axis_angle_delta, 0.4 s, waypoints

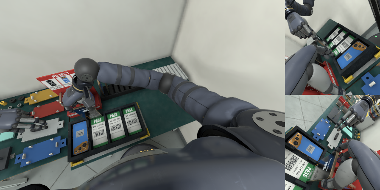R 387 177 235, 5 0 -100, -4 100 0, 49, tips 15 4 125, 16 91 126, 6 45 62, -10 43 56, -22 42 51. L 366 400 212, 1 -18 -98, 12 98 -17, 90, tips 15 6 124, 24 -100 125, 6 -99 125, -10 -40 66, -22 -39 60. Base. Camera 116 -20 674, 50 -15 -85, -29 -96 0

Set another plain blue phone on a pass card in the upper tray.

right position: 0.4 0.0 -2.1; rotation: -0.51 -0.53 -0.68 1.5; gripper: 3.4; thumb: 0.2 2.3 -0.1; index: 0.1 -2.2 -0.1; middle: 0.0 -0.1 0.1; ring: 0.0 0.0 0.0; little: 0.1 -0.1 0.1
left position: 0.0 0.0 0.0; thumb: 0.0 0.0 0.0; index: 0.0 0.0 0.0; middle: 0.0 0.0 0.0; ring: 0.0 0.0 0.0; little: 0.0 0.0 0.0
base: 0.0 0.0 0.0
